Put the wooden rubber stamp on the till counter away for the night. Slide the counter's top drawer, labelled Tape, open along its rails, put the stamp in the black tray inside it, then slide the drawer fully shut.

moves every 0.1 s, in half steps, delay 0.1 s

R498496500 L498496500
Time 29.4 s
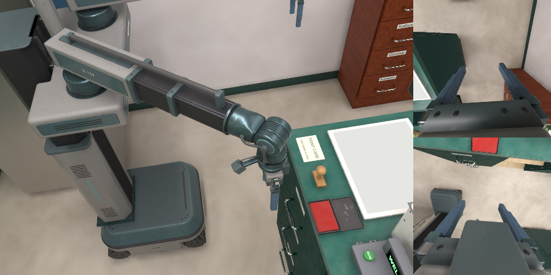C551 R519720374500600501511501401080e498657388 L565720567500600500489500599080e539657563

R499496506502506500500 L495496481498494500500
R502496516507514496495 L494496450493484504500
R503496522511520495500 L492496422489474505500
R506496525511524495495 L490494406487468505500
R506494527513526495500 L491494399487468507500
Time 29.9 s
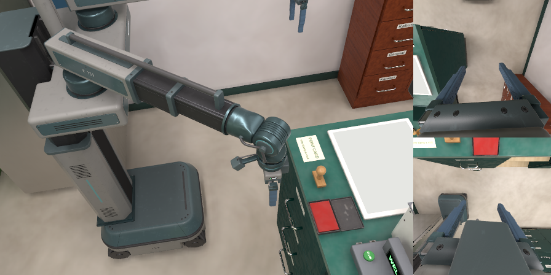C551 R520719377502600506500506400070e498657388 L564719554498600494474505597080e540657557

R507492529515526494496 L492492397487468507496
R508492527513528495500 L494492397485466508500
R508492527513528495495 L494492397485466508495
R509490529515526494500 L494490397485466508500
R510490526515526494495 L494490397485466508500
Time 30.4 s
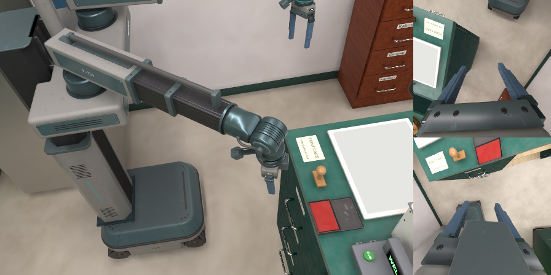C551 R522718385510598517475519405061e496657388 L562718526495598481445513583075e540657540

R510488526513528495500 L496488396487468507500
R510488526513528495496 L498488396487468505497
R510486526513526495500 L499486398485466506500
R510486524515526494495 L499486398485466508500
R512486524515526494500 L501486397485468508500
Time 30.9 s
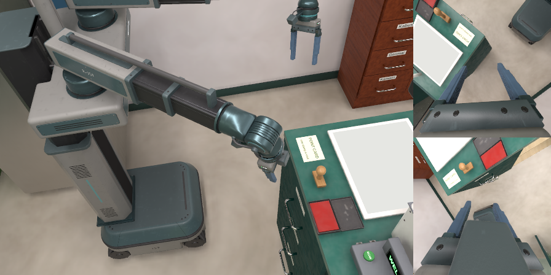C551 R526716391520594526454533417047e494657389 L562716497497595468422518560072e539657523

R512486524513526495495 L501486397485468508500
R512484524513526495500 L501484399485466508500
R511482522513528495495 L501482401485466508496
R511482522515528494500 L501482401485466508500
R511482522515526494495 L503482399485466508495
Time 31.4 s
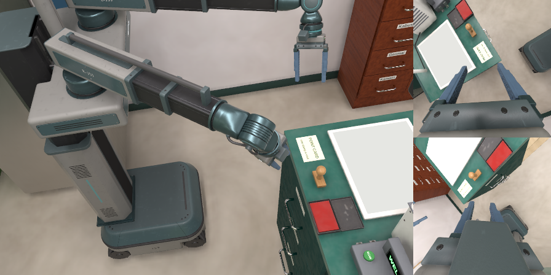C551 R530713397531590532437545437037e490657391 L563713469502590456406517530072e537657505

R513484520513526495500 L505482400485468508500
R513482520513526495496 L506482402485468508500
R513482520515526494500 L504482404485466508500
R510482518515526494495 L504482404485466508500
R512480518515528494500 L506482402485468508500
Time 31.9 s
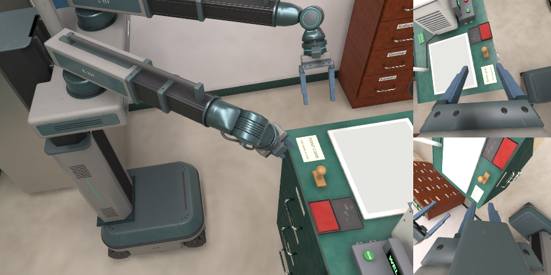C551 R534709402543583534426554461023e487657395 L565709442511584446401511498067e534657486

R512480516515526494500 L507482406487468507496
R511482514514524497500 L507482416487470507500
R509484514512522497500 L505482427489474505495
R507484513509518496500 L504484439491478504500
R504486509507514496500 L501486452493482504500
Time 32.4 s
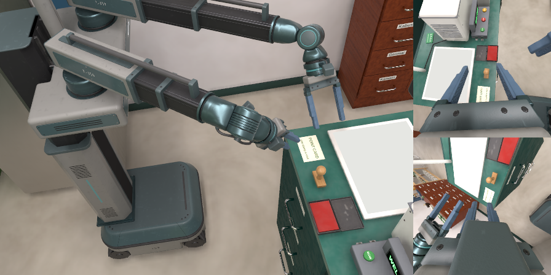C551 R538706405554578533422561485023e484657398 L567706418521578441405503470067e531657468

R501490506503508497500 L501490471495488503500
R499494504 L500494490
hold
R499496502500500500500
hold
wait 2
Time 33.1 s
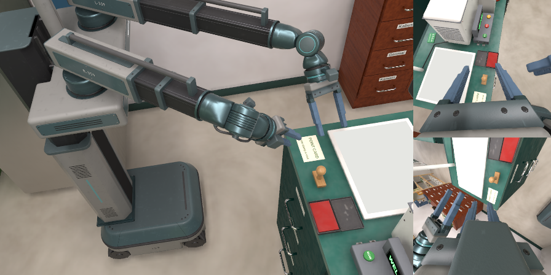C551 R538705406557576532422562491023e483657400 L567705412523577441407500463062e530657462

hold
R496500501 L497498503
R496508501e500512500 L497506503e500512500
R497520503e500524500 L498518500e500524500
R499532502e500536500 L498532500e501536498
R499542502e502542500 L498542500e501542498
R499550502e504544501 L497550503e503544495
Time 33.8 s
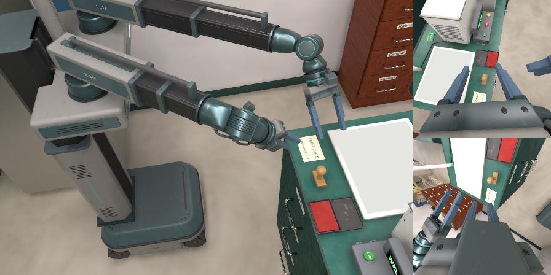C551 R538708406556576532422562491023e482661400 L567708412523577440407500463062e530661462

R497552503e505544503 L497550503e501544496
R497550503e504544501 L497550503498500499500e501544496
R496550501e502544500 L499550502e501544496
R498548500e502544500 L498548500e501544498
R499546502e502544500 L498546500e500544500
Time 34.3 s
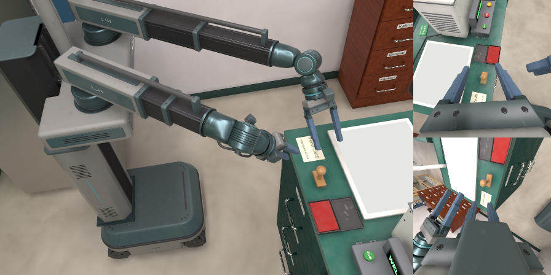C551 R538723406555577531421560490023e483674400 L567723413523578442407500463062e530674461

R499548502e502544500 L497548503e500544500
R497546503e502544500 L497546503e500544500
R496548501e502544500 L499546502e502544500
R498548500e502544500 L499548502e501544498
R498546500e502544500 L499548502e501544498
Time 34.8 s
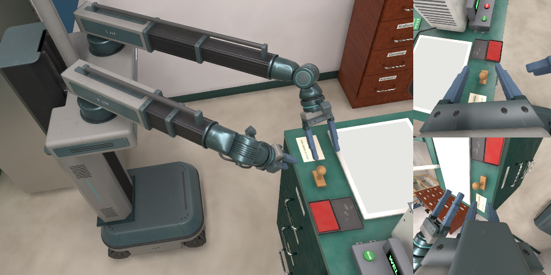C551 R538735406555577531421560490023e483686400 L567735412523578442407500463062e530686461

R499546502e500544500 L498546500e501544498
R497546503e500544500 L498546500e500544500
R499544502e500544500 L497544503e500544500
R498538500e497544497 L497538503e499544504
R498526500e495534497 L499526502e499534504
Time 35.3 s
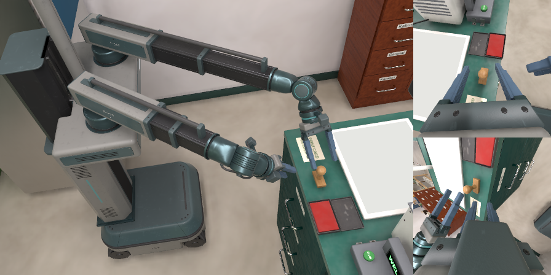C551 R538747406556577532421561491023e483699400 L567748412523578441407500463062e530699461

R497512503e498518499 L499512502e500518502
hold
hold
hold
hold
L500508500509500502500
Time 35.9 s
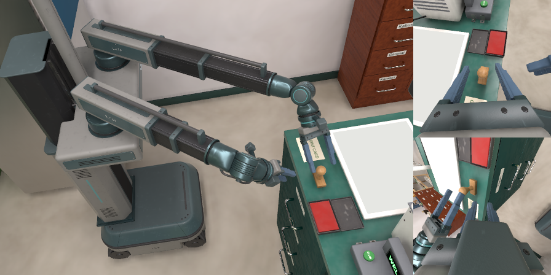C551 R538751406557576532422562491023e482704400 L567752413524577440407500463062e530704462

L500520498518500506500
R498496500 L500528498523500509500
L500530502527500512500
L499528504527500512500
L497524505527500510500
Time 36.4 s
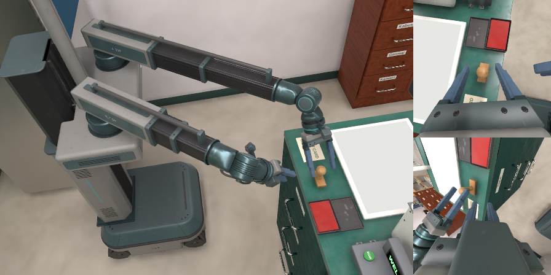C551 R538751406557576532422562491023e482704400 L568758412518587453407500463062e534704454

L495518505525500509500
L497514505520500508500
L497508505516500507500
L497504505514500505500
L497500503
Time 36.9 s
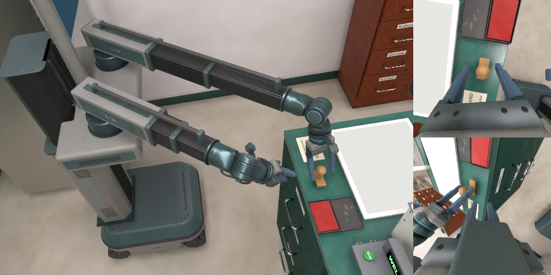C551 R538752406557576532422562491023e482704400 L568764413511595472407500463062e539704444

L498496500502500501500
hold
L498496500500500500460
L497496503500500500460
L499496502500500500460
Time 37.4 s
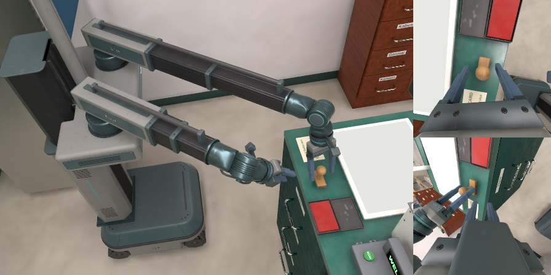C551 R538751406556576532422562491023e482703400 L568764413510597476407500463062e540703442

L499496502
L498496500500500500460
L498496500500500500462
hold
hold
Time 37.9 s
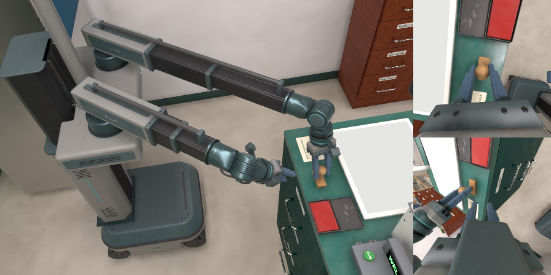C551 R538751406556576532422562491023e482703400 L568764413509597476407500463029e540703442

L497496503498500499500
L498490500491500496500
L498484499482500492500
L498476499475500489500
L497466497468500487500
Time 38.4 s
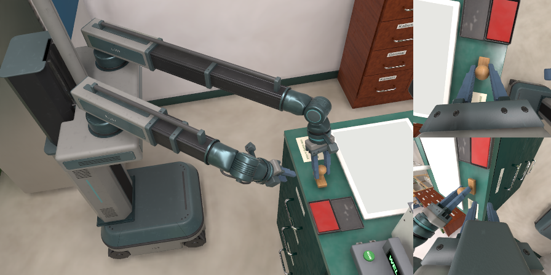C551 R538751406556576532422562491023e482703400 L568763413512595470407500463029e538703445

R499496502 L497460497466500485500
L497454497464500486500
R499496502 L493448496464502486500
R499496502 L491444496464502486500
L489440498464500486500
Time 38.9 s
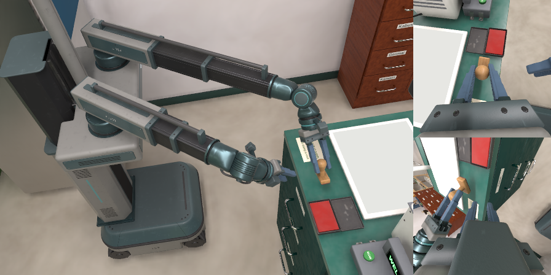C551 R538751406556576532422562491023e483703400 L567752411523577440407500464029e530703459

R499496502 L487434499464500486500
L484430500464502486500
L480428501464504486500
R499496502 L474426504464504488500
L466424506464504488500
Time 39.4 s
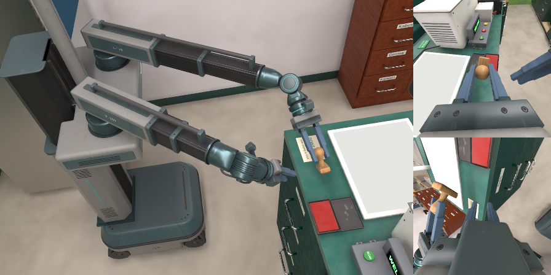C551 R539751406556576532422562491023e483703400 L563735411530550419406500466029e522703472

R499496502 L454420513464508488500
R499496504 L441420520464510488500
L432418524465510490500
R499496502 L425418524463510490500
R500496502 L423418524465512490500
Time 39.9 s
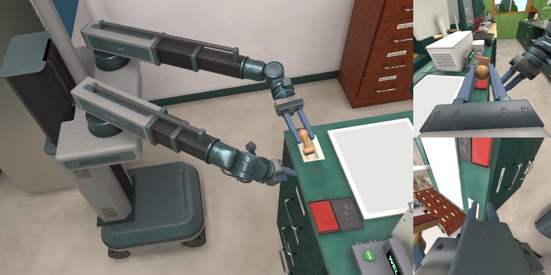C551 R539751407556576532422562491023e483703400 L549715415527518405404499473029e510703484

L424418526465512490500
R499496504 L430426527467510491500
L436434525472510494500
R499496502 L447446521478510495500
R499496502 L457458518482508494500
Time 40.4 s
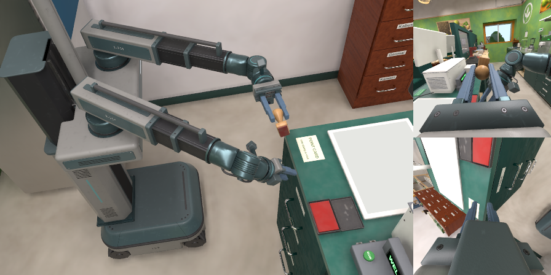C551 R539751407557576532422562491023e483703401 L530697421518489402402500482029e497703492

L474474512489504496500
L489488505
hold
hold
hold
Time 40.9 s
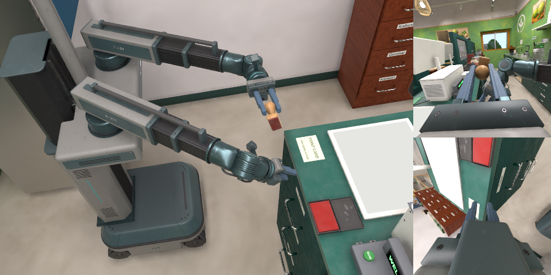C551 R539751407557576532422562491023e483703401 L526693423515483403401501485029e493703494

hold
L497496503
L495496503
hold
L497496503
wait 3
R499502502 L497502503
R499510502e500514500 L497510503e500514500
R498520500e500524498 L499520502e500524500
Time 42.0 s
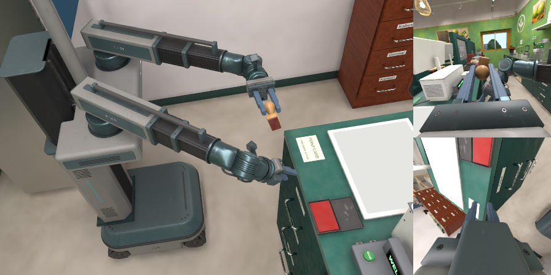C551 R539752407557576532422562491023e483704401 L526693423515482403401501485029e493704494

R498528500e500532498 L499528502e500532500
R499536502e500538500 L496536501e500538500
R499544502e502542501 L496544501e498542500
R496552501e504544501 L497552503e498544500
R496552501e504544501 L499552502e500544502
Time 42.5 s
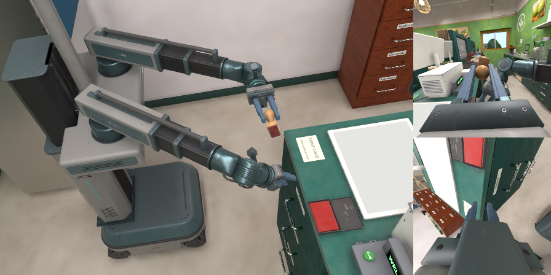C551 R540761407556576532422562491023e484713401 L526702423515483403401501485029e493713494

R499548502e502544501 L499548502e500544500
R499546502e502544500 L498544500e500544500
R499548502e502544500 L497546503e498544500
R499548502e502544500 L497546503e498544500
R499546502e500544500 L497544503e500544500
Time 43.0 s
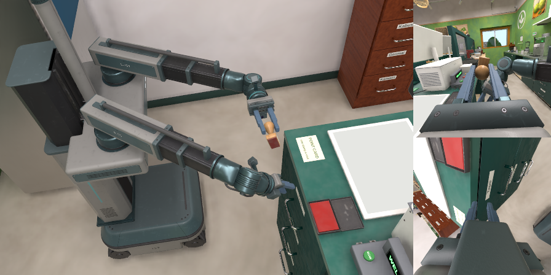C551 R539774407555577532421561490023e484725401 L526716423515484402401501485029e493725494

R498546500e500544500 L498544500e500544500
R498546500e500544500 L498544500e500544500
R498546500e500544500 L497544503e500544500
R497546503e500544500 L497544503e498544500
R497546503e500544500 L499544502e500544500
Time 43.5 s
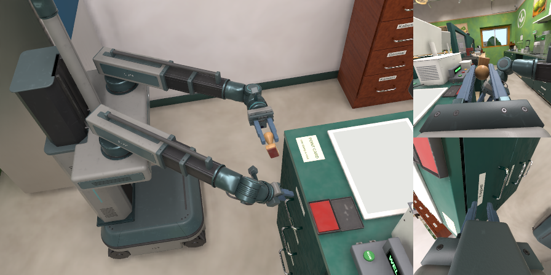C551 R539786407555577532421561491023e484738401 L526728423515484402401501485029e493738494

R498548500e502544500 L498548500e500544500
R498548500e502544500 L498546500e500544500
R498548500e502544500 L497546503e498544500
R499548502e502544500 L497546503e498544500
R499548502e502544500 L499546502e500544500
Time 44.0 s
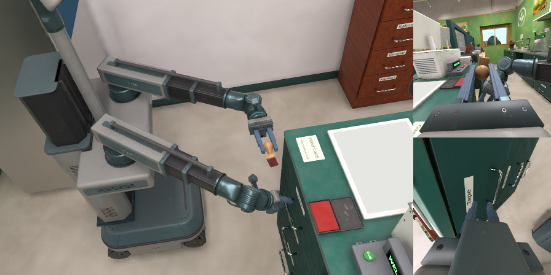C551 R539799407555577532421561490023e484750401 L526741423515484402401501485029e493750494

R499548502e500544500 L498546500e500544500
R498546500e500544500 L498544500e500544500
R498546500e500544500 L497544503e498544500
R498544500e500544498 L497542503e498544500
R498538500e498544499 L499536502e500544500
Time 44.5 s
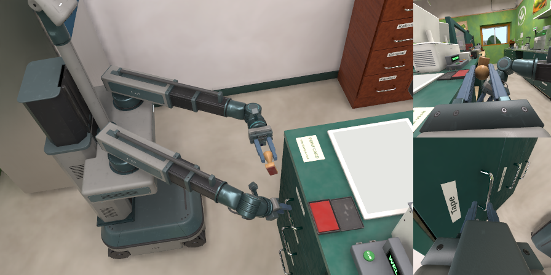C551 R539810407555577532421561491023e484763401 L526752423515484402401501485029e493763494

R498528500e495536497 L498526500e500536498
R499516502e498522499 L498516500e500522498
R499504502e500510500 Le498510500
Re500502500
R498496500
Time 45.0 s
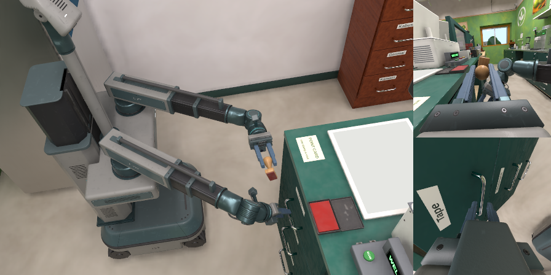C551 R539819407557576532422562491023e483771401 L526760423515482403401501485029e493771494

hold
L499498502
hold
R502502501501500504500
R511510504500502510500
R517516504499502515500
R514518507497500515500
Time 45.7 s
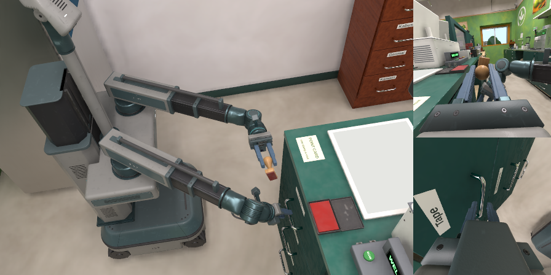C551 R541820407554578532420559492023e486771401 L526760423515483403401501485029e493771494

R510516508497500515500
R506516509498500517500
R504512507499500515500
R503508505499500513500
R501504504498500509500
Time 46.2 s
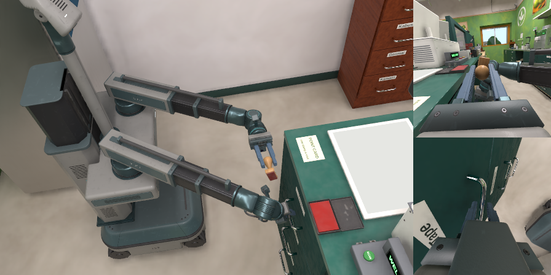C551 R544825409541586531411545491023e496771402 L526760423515482403401501485029e493771494

hold
hold
R498496500500500500477
hold
hold
R499496502
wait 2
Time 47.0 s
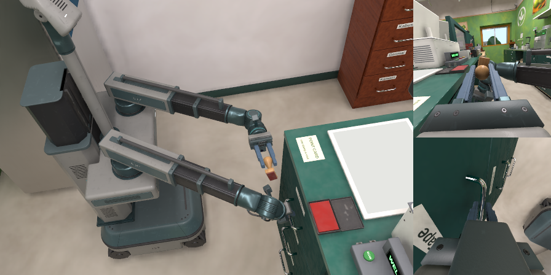C551 R544826409538587530410543491011e499771403 L526760423515482403401501485029e493771494

hold
R488496501
R473496498
R450496497 L496496501
R429496494
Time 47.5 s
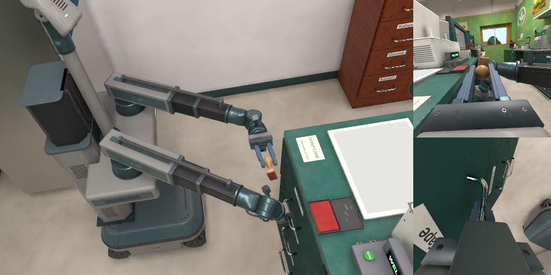C551 R543826409539587530410543490010e497771402 L526760423515482403401501485029e493771494

R412496492
R406496491 L499496502
R401498490
R401498490
R401498488
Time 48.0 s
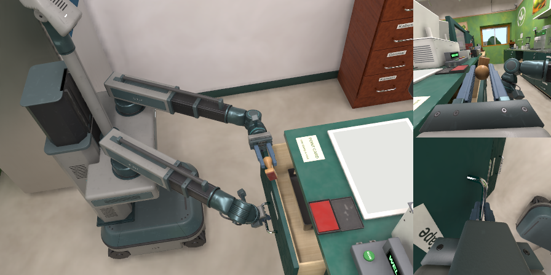C551 R522826407539587530410543490010e477771402 L526760423515482403401501485029e493771494

R401498490
R401498488
R403498490 L496496501
R411498490
R422498492
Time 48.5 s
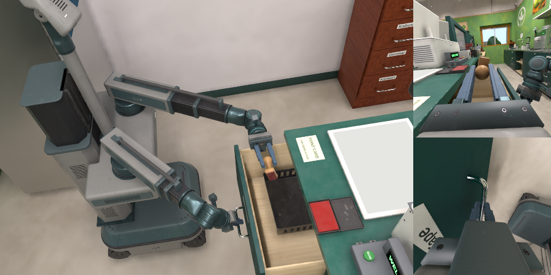C551 R494826404538587530410543490010e454771402 L526760423515482403401501485029e493771494

R435498493
R448498496
R469498497
hold
R496498501
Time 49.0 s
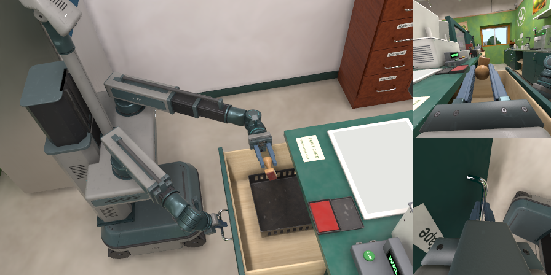C551 R480826402538587530410543490010e441771402 L526760423515482403401501485029e493771494

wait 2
L502502481502500500500
L507510451506500501500
L511518424509498502500
L511522407511498502500
L512528403515498503500
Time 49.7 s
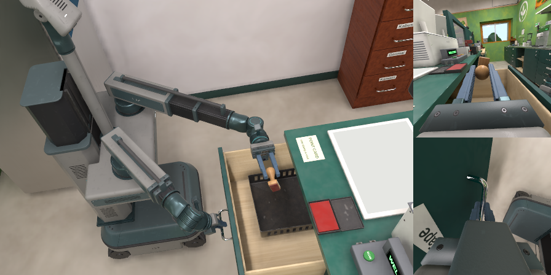C551 R480826402538587530410543490010e440771402 L528763411516487402401501484029e495771486

L515532404515500503500
L515536406517500502500
L513544409521498503500
L514554419526498504500
L514566435532498505500
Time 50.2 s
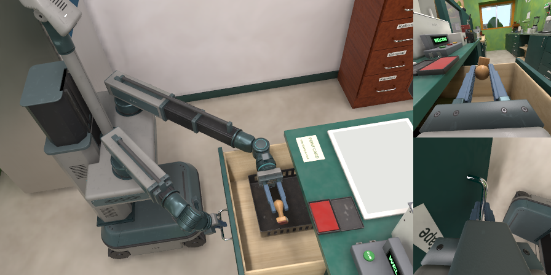C551 R480826402538587530410543490010e441771402 L532774385517504402401501483029e500771463

L511572469534498504500
L506576507536498506500
L500576543536500506500
L498572568536500506500
L495570583536500506500
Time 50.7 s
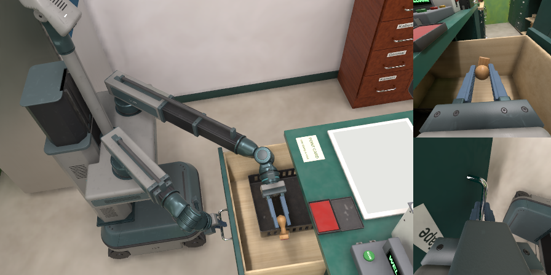C551 R480826402538587530410543490010e440771402 L534794384517536408402502483029e503771455

L492570590536500506500
L493566586536500506500
L494564581536502506500
L496560569536502506500
L495556557536502506500
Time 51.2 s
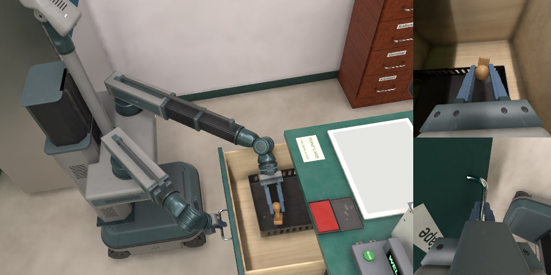C551 R480826402538587530410543490010e440771402 L533812407514565425401502484029e502771466

L498552533537504508500
L500548510537506508500
L503540493532506507500
L501530487528504506500
L502524489523502503500
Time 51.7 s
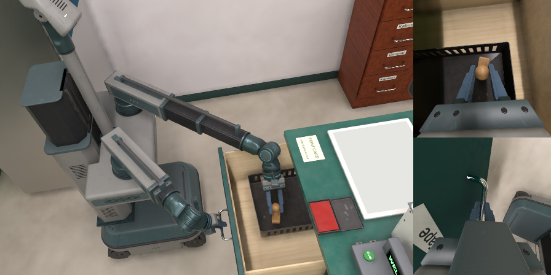C551 R480826402538587530410543490010e440771402 L533824412507584447401501488029e507771459

L500516492519500502500
L499508496513500501500
L498502499
hold
hold
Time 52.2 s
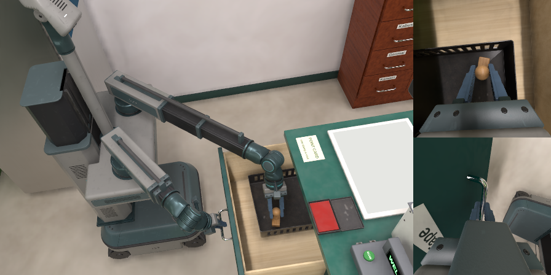C551 R480826402538587530410543490010e440771402 L533828410505592460401500489029e509771449

hold
hold
L502496500
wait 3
L498500500504500501500
L498504499509500502500
L497506497511500502500
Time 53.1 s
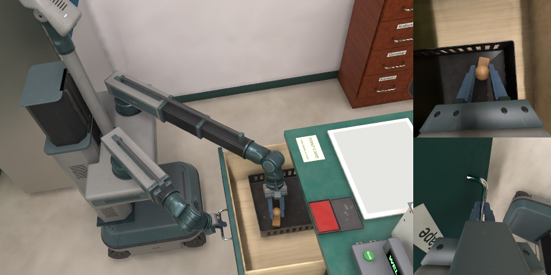C551 R480826402538587530410543490010e440771402 L533829409505592461401500489029e510771449

L497506497513500501500
L499506496513500501500
L500504498511500502500
L500502498508500500500
L500502498506500501500
